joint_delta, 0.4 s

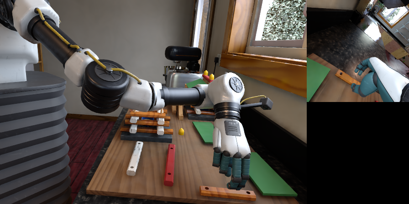R joints 10 57 66 22 -106 118, 253 -720 69, -2 -1 -100, -78 -62 2, 32, tips 15 23 124, 24 71 125, 6 70 125, -10 40 66, -22 39 60. Torso joints 460. Base. Camera -190 -850 366, 72 64 -28, 68 -73 6

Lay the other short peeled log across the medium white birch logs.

R492489492493518500500t500500500i500500500m500500500r500500500l500500500 B500500500
